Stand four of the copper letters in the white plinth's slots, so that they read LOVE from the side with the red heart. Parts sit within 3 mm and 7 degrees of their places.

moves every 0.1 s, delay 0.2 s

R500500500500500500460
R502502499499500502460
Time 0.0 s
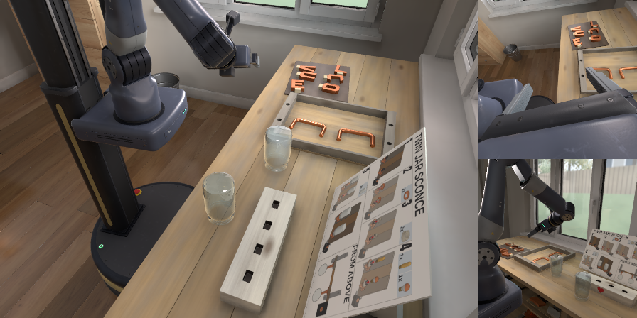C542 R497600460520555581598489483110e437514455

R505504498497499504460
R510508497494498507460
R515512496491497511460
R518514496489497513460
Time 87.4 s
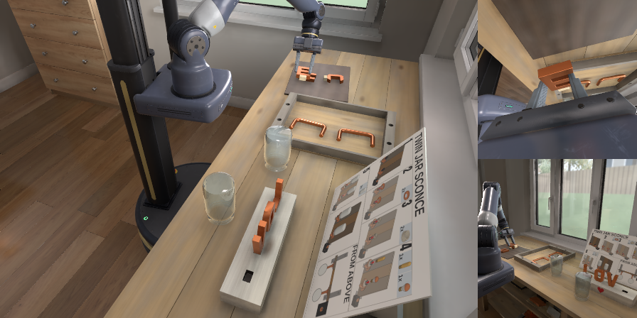C542 R563648543478584450595508471044e520543542

R504481450505514504500
R502482450506514504500
R501483449506514503500
R500484450506514501500
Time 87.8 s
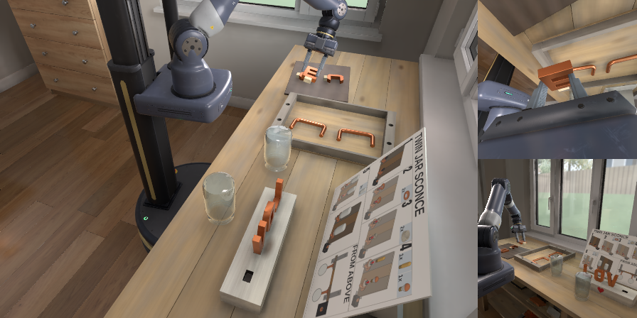C542 R565640522463586464586517452044e521538526

R498485449506514501500
R497486449506513500500
R496487449507513499500
R493488450507513499500
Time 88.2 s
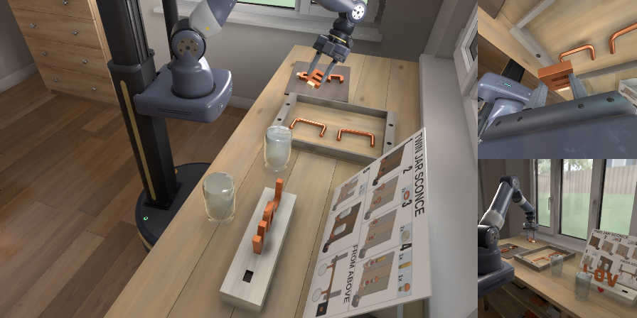C542 R564634500456588481574523437044e520535510

R491488449506513498500
R490489449506513496500
R489490449506513495500
R487490450507513495500
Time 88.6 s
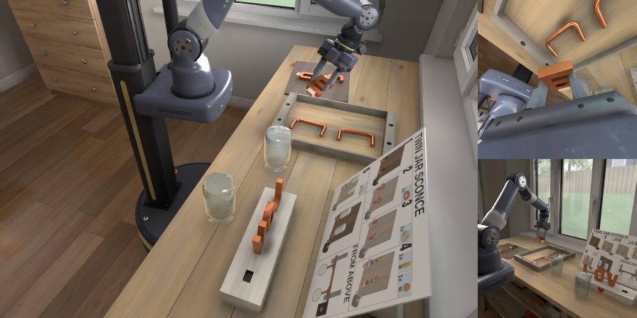C542 R561629479457590499562528426044e516533496

R486491452506512494500
R484491452506512492500
R483492452505513491500
R481492452505513490500
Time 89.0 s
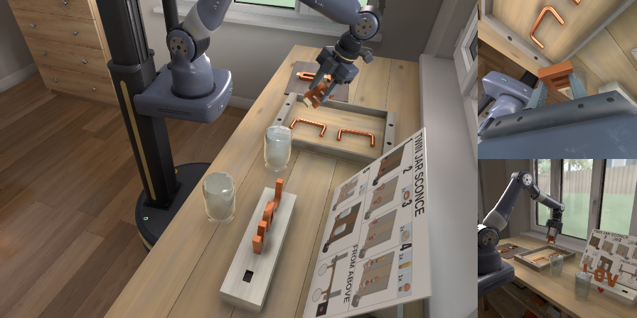C542 R556626458468593515550530419044e508531483

R480493453504512490500
R478494453504512489500
R477495453503512488500
R476496454502512488500
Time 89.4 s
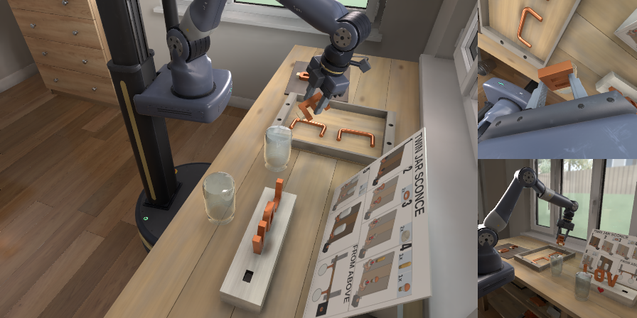C542 R547623437487595527538530412044e499529472

R475497455501512488500
R474498455500511487500
R472499455499511487500
R471501455498512487500
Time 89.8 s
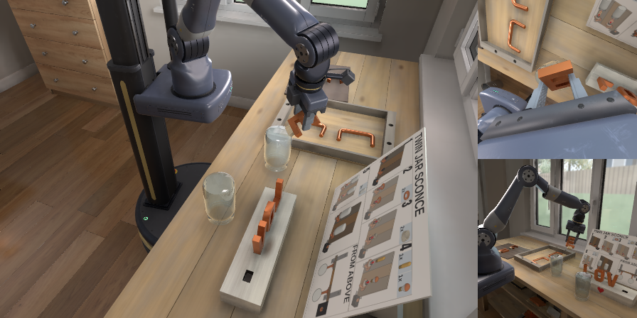C542 R537622417510595529527525407044e489529464

R471503456498512487500
R470504457497511487500
R468504457496512487500
R468505458495512487500
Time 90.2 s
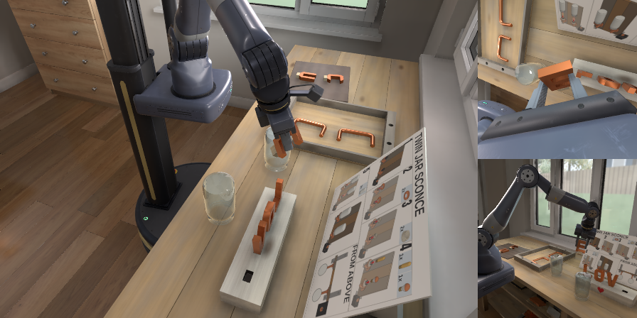C542 R524623398533592522514518403044e478531455

R468506458495512487500
R469507459495512487500
R469508460494513487500
R470508461494513487500
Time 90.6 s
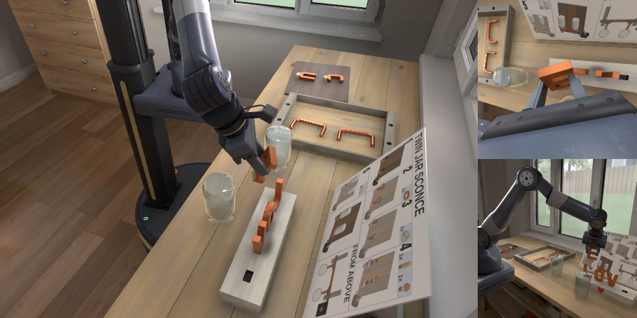C542 R510625379554584508499510401044e468535448

R471509461494513487500
R474511461494512487500
R477513461494512487500
R481519460494512487500
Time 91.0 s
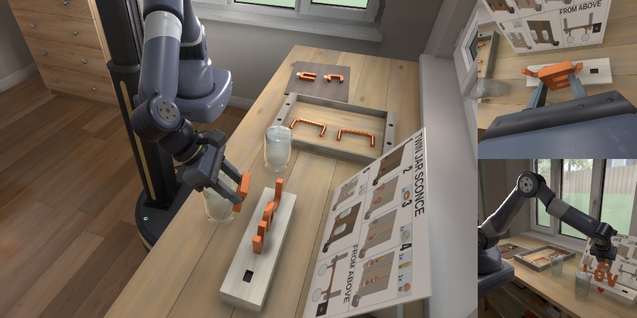C542 R498630362569572490481504402044e458543440

R486525462494512488500
R497528469496509491500
R506528479497506495500
R510523488498503498500
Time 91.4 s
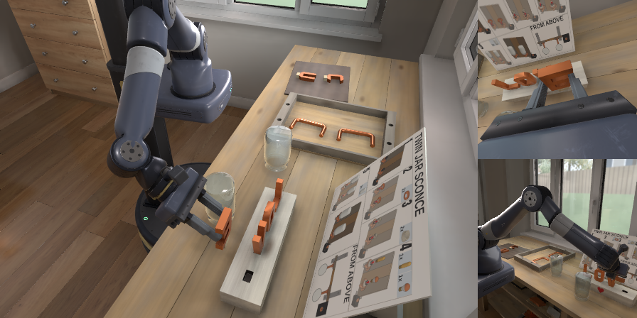C542 R492640346577558473466501406044e452557430

R509515495
R505506499
R502501501500500500500
hold
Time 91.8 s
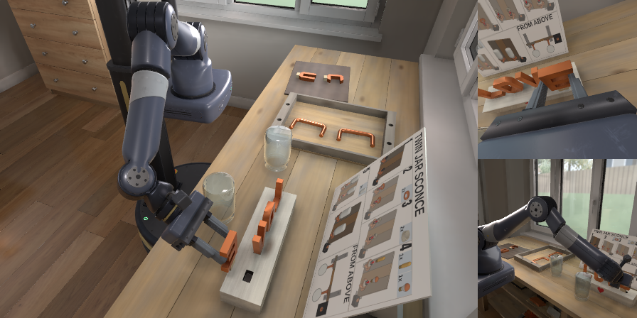C542 R495647342577557470463500407044e453563427

hold
hold
hold
R501499502
R501499503
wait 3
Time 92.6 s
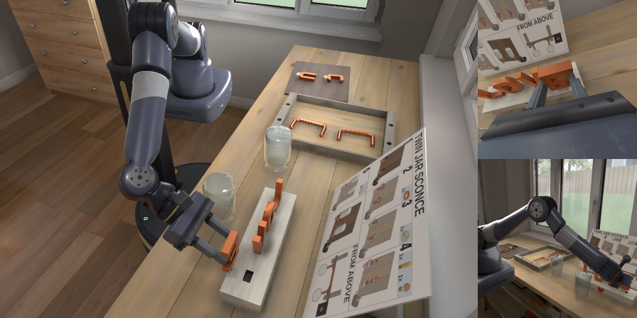C542 R495647342577557470463500407044e454562427

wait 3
R509501497
R517503494501501500500
R521506493
R518506494
